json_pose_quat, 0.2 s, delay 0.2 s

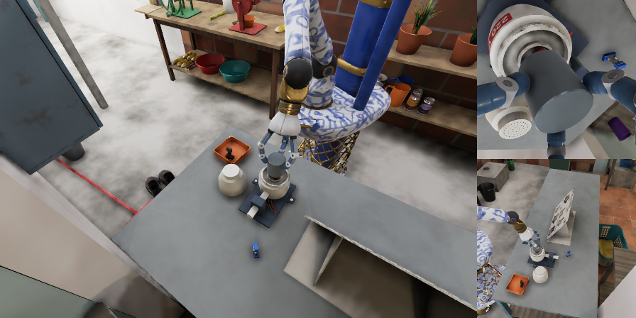R 499 288 164, 37 25 -89, 74 50 45, 52, tips 0 -34 146, 30 17 146, -29 17 146. Camera 809 649 716, -29 -58 -76, -86 50 -5
{"arm": {"position": [0.499, 0.288, 0.164], "rotation": [0.108, 0.457, 0.860, 0.203], "gripper": 0.052, "thumb": [0.000, -0.034, 0.146], "index": [0.030, 0.017, 0.146], "middle": [-0.029, 0.017, 0.146]}}

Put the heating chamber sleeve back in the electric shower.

{"arm": {"position": [0.498, 0.288, 0.135], "gripper": 0.038, "thumb": [0.000, -0.028, 0.144], "index": [0.021, 0.012, 0.143], "middle": [-0.020, 0.012, 0.143]}}
